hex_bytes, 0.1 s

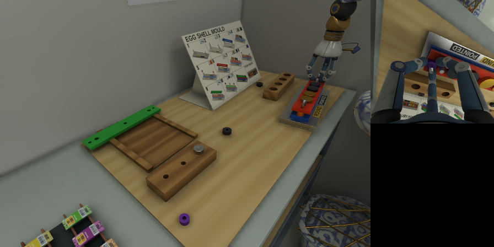R 533 340 815, -2 100 1, -71 0 -71, 22, tips 0 -20 146, 15 9 146, -17 10 147. Base. Camera 425, -3 55 83, 100 5 0

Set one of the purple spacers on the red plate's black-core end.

800800800800800800D3380080080080E80A801800800800800800800
